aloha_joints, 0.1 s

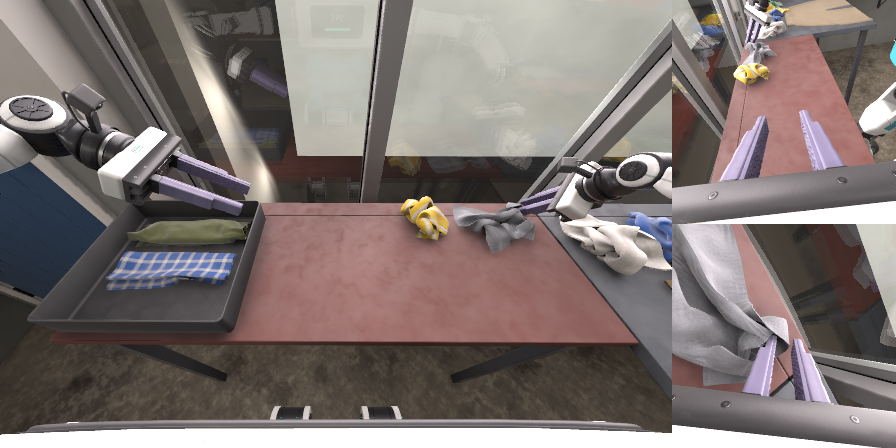R joints 88 69 -104 69 96 -43 -54, 605 -539 830, 53 2 -85, 68 -61 41, 22. L joints 88 69 -88 97 146 -66 -75, 453 176 1007, 0 -87 -50, -100 0 0, 44. Torso joints 314. Base. Head 0 49. Camera 148 0 1280, 66 0 -75, 0 -100 0
[1.539, 1.206, -1.538, 1.697, 2.553, -1.153, -1.306, 0.35, 1.532, 1.201, -1.817, 1.211, 1.684, -0.748, -0.937, 0.17, 0.314, 0.000, 0.000, 0.000, -0.002, 0.851]

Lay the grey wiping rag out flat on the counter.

[1.539, 1.206, -1.538, 1.697, 2.553, -1.153, -1.306, 0.35, 1.532, 1.210, -1.820, 1.228, 1.673, -0.745, -0.923, 0.08, 0.314, 0.000, 0.000, 0.000, -0.002, 0.851]
